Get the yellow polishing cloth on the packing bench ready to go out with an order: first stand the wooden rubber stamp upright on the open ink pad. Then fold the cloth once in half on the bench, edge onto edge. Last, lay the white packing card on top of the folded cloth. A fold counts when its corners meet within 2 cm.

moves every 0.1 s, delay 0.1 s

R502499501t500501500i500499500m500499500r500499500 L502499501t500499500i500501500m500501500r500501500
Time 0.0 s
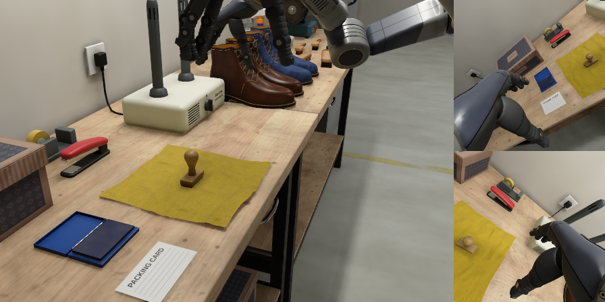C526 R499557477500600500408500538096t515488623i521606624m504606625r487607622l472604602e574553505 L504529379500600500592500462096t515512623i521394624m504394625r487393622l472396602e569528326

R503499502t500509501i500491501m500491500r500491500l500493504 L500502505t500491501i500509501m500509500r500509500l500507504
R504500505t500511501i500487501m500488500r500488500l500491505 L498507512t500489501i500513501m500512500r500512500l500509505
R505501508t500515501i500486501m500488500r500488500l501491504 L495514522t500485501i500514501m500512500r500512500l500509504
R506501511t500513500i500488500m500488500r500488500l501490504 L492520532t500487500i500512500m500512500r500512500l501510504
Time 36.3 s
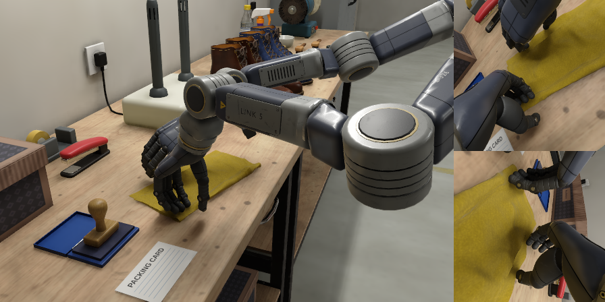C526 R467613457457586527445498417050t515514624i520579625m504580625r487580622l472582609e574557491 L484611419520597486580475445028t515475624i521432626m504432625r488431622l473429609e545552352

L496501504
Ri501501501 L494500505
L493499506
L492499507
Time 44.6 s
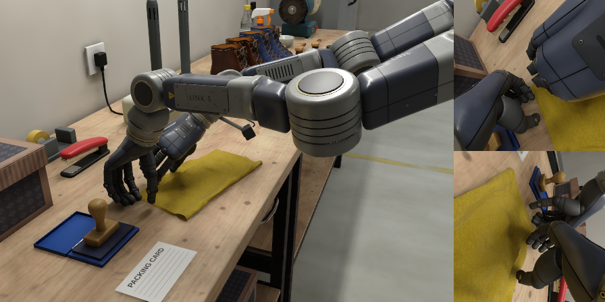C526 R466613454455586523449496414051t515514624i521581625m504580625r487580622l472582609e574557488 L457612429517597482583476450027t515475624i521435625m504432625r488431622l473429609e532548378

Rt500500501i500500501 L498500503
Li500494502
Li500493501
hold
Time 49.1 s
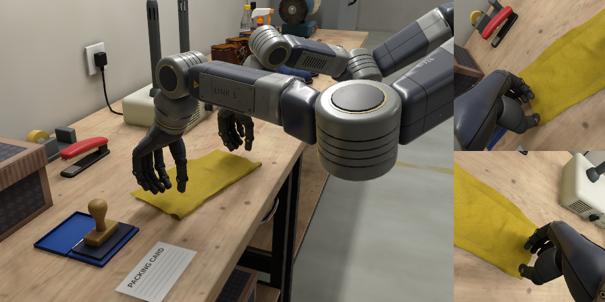C526 R508604469519597485425524561028t515526624i521569625m504569626r487568622l472571609e582570503 L474604425519597485575475439028t515475624i521432626m504432625r488431622l473429609e538547360

R501515500 L503514502
R502510500 L503510501
R502508500 L503507500
R504504500500499501500 L506503499500499501500
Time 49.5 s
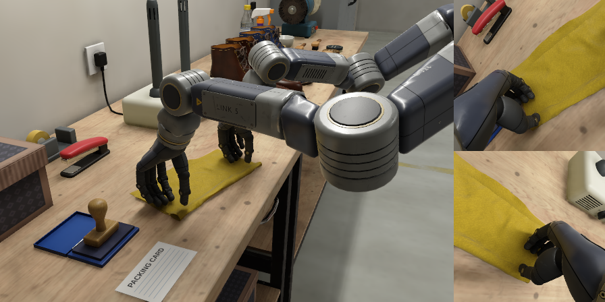C526 R508611469519597485425524561028t515526624i521569625m504569626r487568622l472571609e583572502 L475611425519597484575475439028t515475624i521432626m504432625r488431622l473429609e539551361

R508500500500497500500 L512500497500497501500e504500492
R511499499500496500500 L516499495500496500500e507499488
R512499498500495500500 L519499493500496500500e508501487
R512499499500495500500 L521499493500495500500
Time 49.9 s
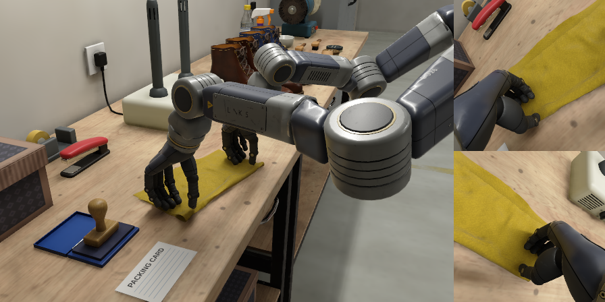C526 R512611468519597486421524557028t515526624i521569625m504569626r487568622l472571609e586575504 L481611423519597486579476443028t515475624i521432626m504432625r488431622l473429609e543552355

R513500499500495500500 L522500493500494500500
R514500498500494500500 L522499493500494500500
R514499498500494500500 L523499493500495499500
R514499498500494500500 L523499493500495499500
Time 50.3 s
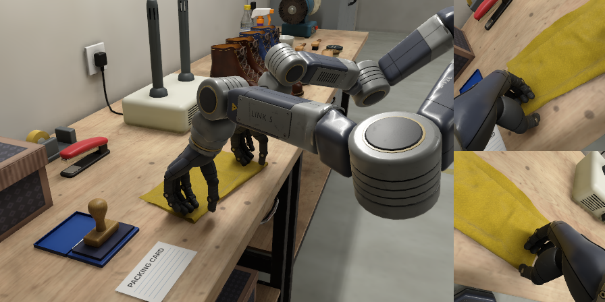C526 R516612468520597488417524551028t515526624i521569625m504569626r487568622l472571609e588578506 L489611420520597487583476449028t515475624i521432626m504432625r488431622l473429609e547554350

R513499498500495500500 L523499493500494500500e511501488
R512500499500495500500 L521499493500495500500
R511500499500495500500 L519499494500496500500
R510500498500496500500 L517500496500496500500
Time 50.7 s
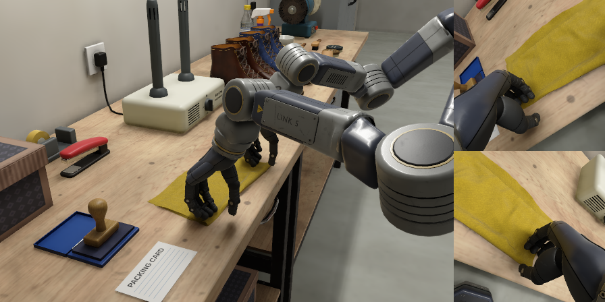C526 R522612467521597490413524543028t515526624i521569625m504569626r487568622l472571609e592581508 L499611416521597490587476457029t515475624i521432626m504432625r488431622l473429609e554555343

R508499499499497500500 L514500497499496500500
R505499500 L508499498
L503499500
hold
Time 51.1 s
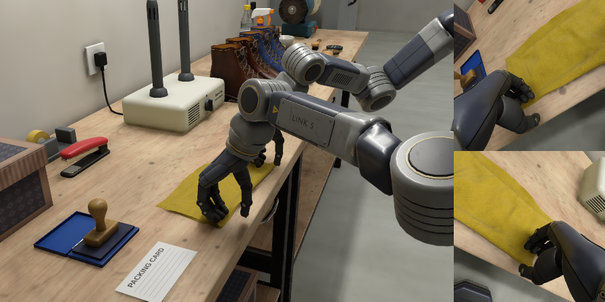C526 R524612466522597490412524540028t515526624i521569625m504569626r487568622l472571609e594582508 L503611415522597490588476460028t515475624i521432626m504432625r488431622l473429609e555556342

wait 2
R500493501 L500491502
R498487502 L496484503
R489486504 L484486508e485490510
R481490507 L473492512e479490517
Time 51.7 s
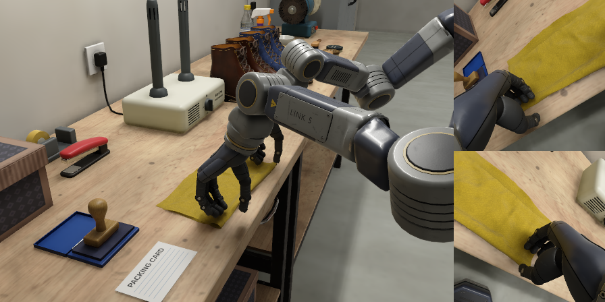C526 R523609466522597490412524540028t515526624i521569625m504569626r487568622l472571609e592581508 L502608416522597490588476460028t515475624i521432626m504432625r488431622l473429609e554555342

R480496508 L472497513e480494519
R484501507 L477500511e485498517
R491505504 L486504508e491501512
R497509502 L494508504e496504508
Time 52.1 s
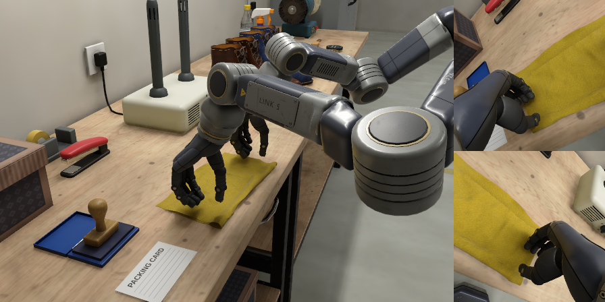C526 R515607469522597490412524540028t515526624i521569625m504569626r487568622l472571609e588576508 L490607421522597490588475460028t515475624i521432626m504432625r488431622l473429609e546552350

R500511501 L499511501e500507504
R502509500 L502511500e501506502
R506505499 L507507498e503504498
R510502497500499500500 L513502496e506502493
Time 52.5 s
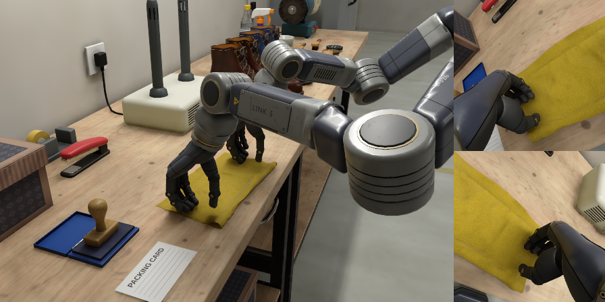C526 R514612469522597490412524540028t515526624i521569625m504569626r487568622l472571609e589578508 L489611422522597490588476460028t515475624i521432626m504432625r488431622l473429609e546554351

R513500496 L517500495500499500500
R514500496 L518500494i500499500
R514500496500499500500 L517500493
R513500496 L517500494500499499500
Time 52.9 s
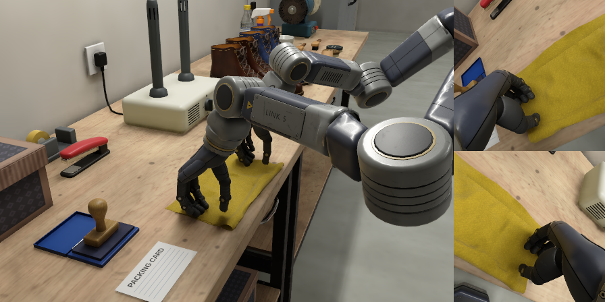C526 R519612468522597490411524539028t515526624i521568625m504569626r487568622l472571609e592580508 L495612419521597490589476461028t515475624i521432625m504432625r488431622l473429609e550555347

R513500496i499500500 L517500494
R513500496500499499500 L517500494500499500500
R514500495e503502502 L518500494
R514500495500499500500 L518500494
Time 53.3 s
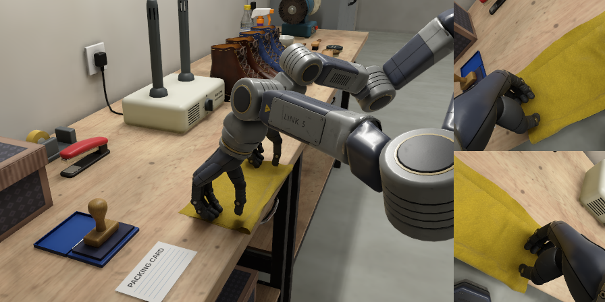C526 R524612465522597490411524538028t515525624i520568625m504569626r487568622l472571609e594582508 L502612416522597491589476462029t515475624i521432625m504432625r488431622l473429609e555557342

R512500496 L516500494499499500500e507498493
R510500497 L513500495i501499500
Ri501500500 L508500498
L504500500500500499500
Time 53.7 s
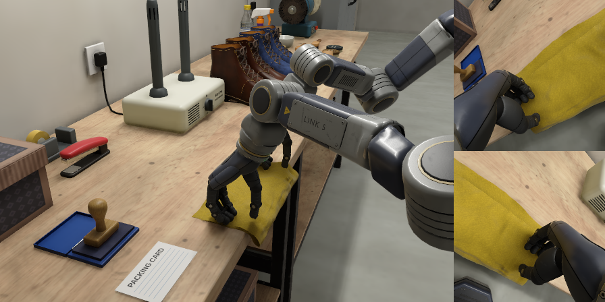C526 R528612463522597490410524538028t515525624i520568625m504569626r487568622l472571609e595584508 L508612414522597491590476463029t515475624i521432625m504432625r488431622l473429609e559556339

hold
hold
R502500500 Li500499501
R501500501 L500500501
R498500502500499500500 L496500502i499499501
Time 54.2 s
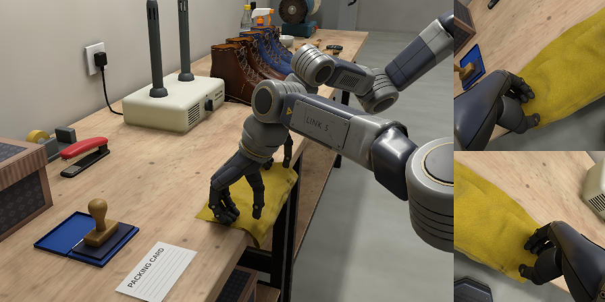C526 R529612464522597491411524538028t515525624i521568625m504569625r487568622l472571609e595584508 L508612414522597491590476463029t515475624i522432625m504432625r488431622l473429609e558556340

R495500503 L493500503
R493500503 L492500504
R493500503 L493497504i500497500
R494500504i500502501 L497488502
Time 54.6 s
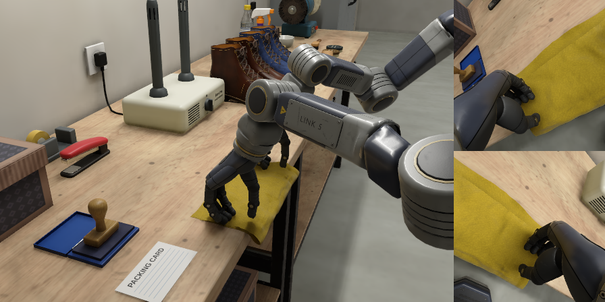C526 R526612465522597491410524537027t515525624i521567625m504568625r487568622l472571609e594583508 L505611415523597491590476463028t515475624i521433626m504432625r488431622l473429609e556556342

R496497503 L503481500500500501500t500505500i500493500m500495500r500494500l500495500
R499488502 L509481498502500504500t500508500i500493500m500492500r500492500l500492500
R502483500 L511485496502500505500
R502488500i500500499 L508492498501500503500e511517500
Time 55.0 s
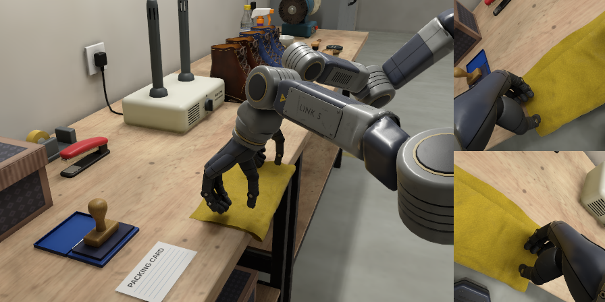C526 R524609466522597491410524537029t515525624i521569626m504569626r487568622l472571609e592581508 L506605415519598492590479462040t515480624i521425626m504426625r487425622l473423610e559555339

R502496500 L503497500e510534511
R501500501 L501500501500500500500e510538516
Le510536519
Le510534521
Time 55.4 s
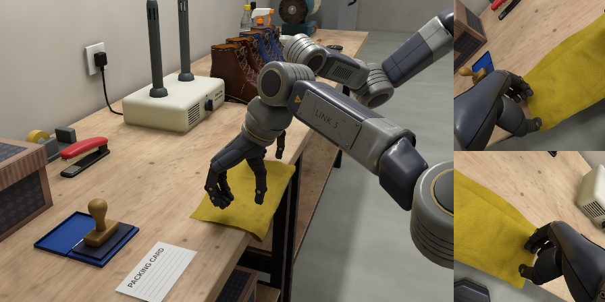C526 R524607465522597491410524537028t515525624i521569625m504569626r487568622l472571609e592580508 L507603414517598493591481462044t515483624i521424626m504424625r487423622l473421609e562566342

Le509531523
Le508528525
Le508526526
Le507523526
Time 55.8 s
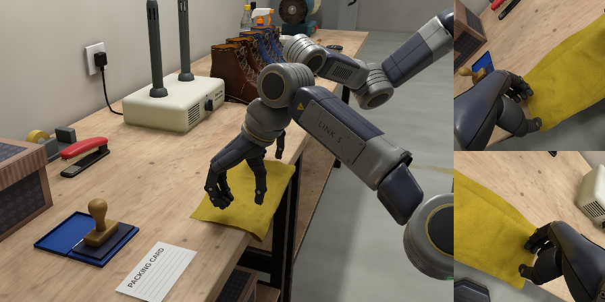C526 R524607465522597491410524537028t515525624i521569625m504569626r487568622l472571609e592580508 L507603414517598493591481462044t515483624i521424626m504424625r487423622l473421609e567580352

Le507521527
Le506518527
R502498500t500495500i500504500m500505499r500505500l500505500 L503499500500500501500e509516525
R507493498501500503500t500492500i500508500m500508499r500508500l500508500 L508498498503500507500e524518518
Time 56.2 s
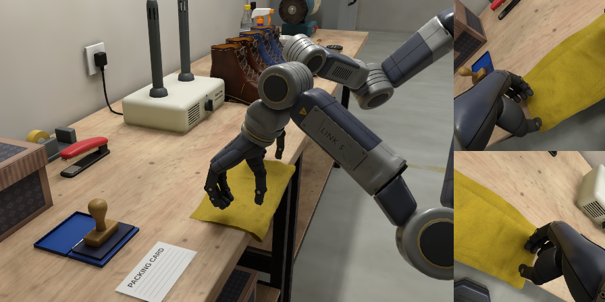C526 R524607465522597491410524537028t515525624i521569625m504569626r487568622l472571609e592580508 L507604414518598493591481462044t515483624i521424626m504424625r487423622l473421609e571590364

R513488496503500506500m500507500 L513497496505500514500
R516490496505500511500 L516496494506500517500
R517494496506500515500 L516496495507500517500
R516497496506500516500e515512505 L515497496507501516500
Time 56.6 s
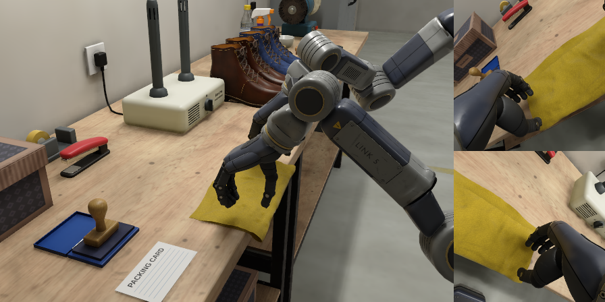C526 R529603464510599496408510538044t515518624i521577625m504576625r487576622l472578609e597584509 L512603412497600501592503462044t515483624i521424626m504424625r487423622l473421609e595601377

R514498496506500515500 L514497497506501515500
R514498496506500515500 L513498497506500516500
R516498495506500516500 L514501496507500516500e546483583
R517499495506500517500 L515505495506500516500e538475567
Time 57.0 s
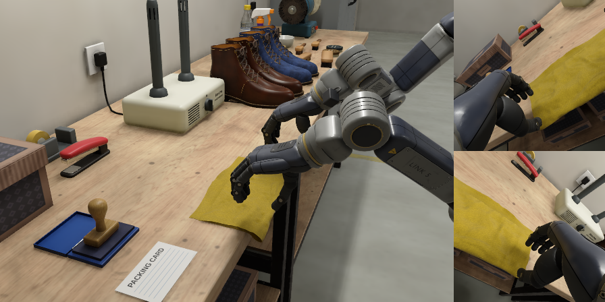C526 R534602462486599506409484538044t515518624i521577625m504576625r487576622l472578609e604589511 L516601410473595512588530464044t515483624i521424626m504424625r487423622l473421609e617600411

R516500495507500517500 L514509496506501516500e531474551
R515504495507501516500 L511512496506501517500e523477537
R513507495507500516500 L508514497506500517500
R511510496507500516500e516507504 L506514498507500516500
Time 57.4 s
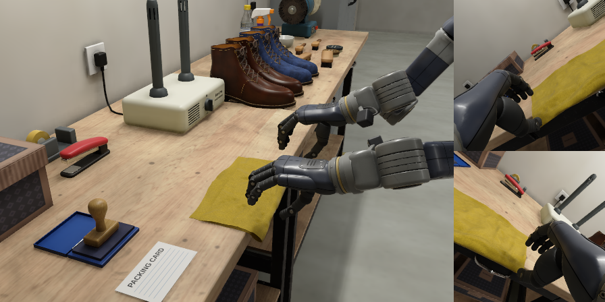C526 R540603460461591516416458535044t515518624i521577625m504576625r487576622l472578609e613594511 L521605409450584521577554468044t515483624i521424626m504424625r487423622l473421609e629590428

R509512497507500517500e513504505 L505513498507500516500
R507514497507500517500e510503504 L504514498506500517500
R505514498506500516500e505501502 L503514499506500517500
R504515498506500516500 L502513499506500517500
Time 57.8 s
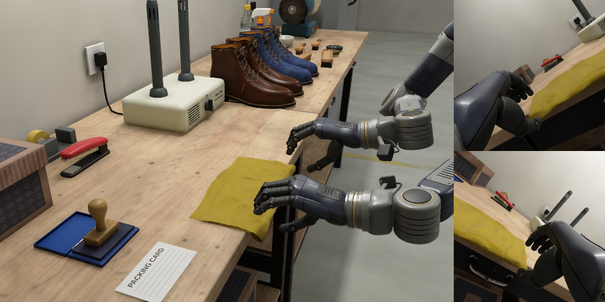C526 R542608459440576525430435529044t515518624i521577625m504576625r487576622l472578609e617595513 L522611408431566529561575475044t515483624i521424626m504424625r487423622l473421609e629588432

R503515499507500517500 L502512498506500516500
R503515499507500516500 L502508499504500510500
R503514499506500515500
R503508499504500510500
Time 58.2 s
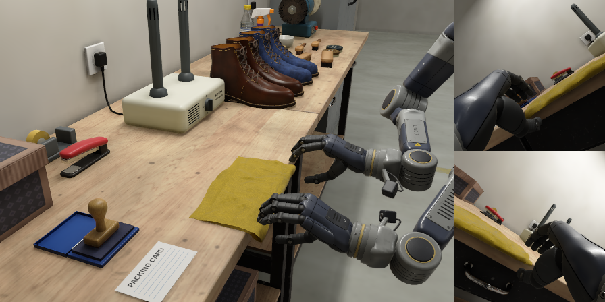C526 R543613459425558531446418522044t515518624i521577625m504576625r487576622l472578609e617596512 L522615408420550533547586481044t515483624i521424626m504424625r487423622l473421609e627589431

L501499500500500500500
R501500500
hold
hold
